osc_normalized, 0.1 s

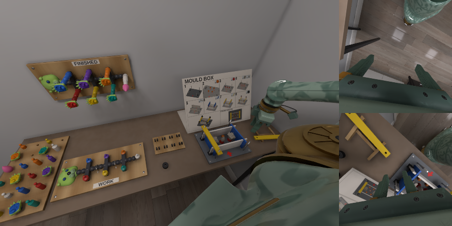R 208 -611 105, 0 0 -100, -50 86 0, 36. L 252 436 130, 2 -2 -100, -99 13 -2, 110. Base. Head -36 44. Camera 131 -48 581, 58 -42 -70, -59 -81 0

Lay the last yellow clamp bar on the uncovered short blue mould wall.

[-0.080, -0.120, -0.038, 0.001, 0.003, 0.146, 0.35, 0.000, 0.000, 0.000, 0.000, 0.000, 0.000, -1.00, 0.000, 0.000, 0.000, 0.000, 0.000]
